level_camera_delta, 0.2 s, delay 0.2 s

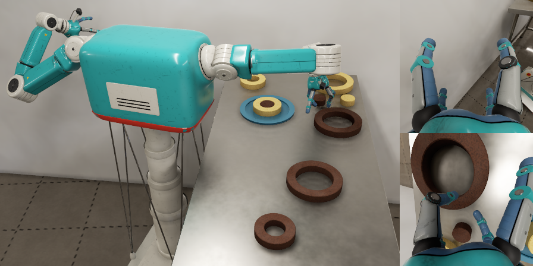R 425 896 1439, 20 96 -20, -69 28 67, 44, tips 0 -29 123, 96 0 108, 0 29 123, -94 0 111. L -538 673 1779, 56 55 63, 83 -29 -48, 126, tips 0 73 123, 73 0 123, 0 -73 123, -73 0 123. Base. Camera 962, -4 57 82, 100 7 0

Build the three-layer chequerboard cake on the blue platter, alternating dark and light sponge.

R499537498499500501501t500500501i500500500m500500500r497500497 L500500500 B500500500
